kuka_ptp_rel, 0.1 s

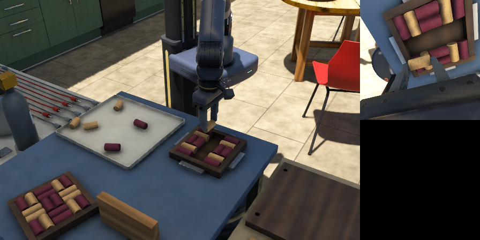R joints 47 42 90 0 49 -59, 369 -329 79, 0 0 -100, 22 -98 0, 47. Torso joints 540. Base. Camera 1019 -954 692, -65 51 -56, 63 77 -3

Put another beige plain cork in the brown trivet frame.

PTP_REL {A1 -0.46, A2 0.67, A3 -0.56, A4 0.10, A5 0.17, A6 -0.60}
GRIP(42.2)
